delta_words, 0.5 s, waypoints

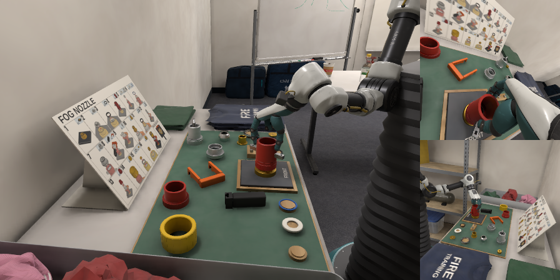R 162 361 761, 0 100 -1, -72 1 69, 54, tips 17 11 125, 24 80 125, 6 80 125, -10 43 56, -22 42 51. Base. Camera 490, -1 42 91, 100 2 0

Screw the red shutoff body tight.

R away 2 tipaway 1 cw 11 close 15t499521497i499490499m500490498r500500500l500500500 B500500500
